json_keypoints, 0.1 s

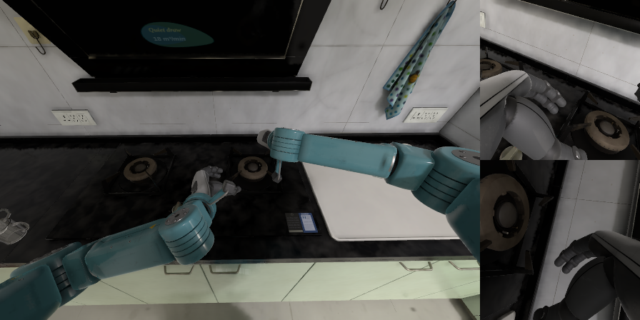R 652 -129 139, 54 -54 -65, 71 70 0, 64, tips 15 7 124, 24 87 125, 6 87 126. L 490 38 140, 58 -58 -57, -71 -70 0, 65, tips 15 -7 125, 24 -86 126, 6 -86 126. Base. Head 0 43. Camera 171 0 517, 73 0 -68, 0 -100 0
{"right": {"points": [587.3, -63.7, 216.5, 621.6, -158.4, 138.8, 681.7, -99.1, 138.9], "thumb": [15.1, 7.3, 124.5], "index": [23.6, 86.7, 125.4], "middle": [6.4, 86.7, 125.6]}, "left": {"points": [421.1, 107.6, 208.6, 459.9, 8.0, 139.6, 520.3, 67.3, 139.9], "thumb": [14.8, -6.6, 124.8], "index": [24.0, -86.2, 125.7], "middle": [6.5, -86.4, 125.7]}, "base": [0.0, 0.0, 0.000], "head": [0.001, 0.751]}

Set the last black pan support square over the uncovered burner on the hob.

{"right": {"points": [569.6, -63.5, 226.6, 603.4, -158.4, 148.8, 663.8, -99.2, 148.8], "thumb": [15.1, 7.1, 124.4], "index": [23.6, 87.0, 125.4], "middle": [6.3, 86.9, 125.6]}, "left": {"points": [404.1, 107.5, 217.8, 442.9, 8.0, 148.6, 503.3, 67.3, 148.9], "thumb": [14.9, -6.6, 124.8], "index": [23.9, -86.5, 125.7], "middle": [6.4, -86.6, 125.7]}, "base": [-0.1, -0.2, 0.000]}
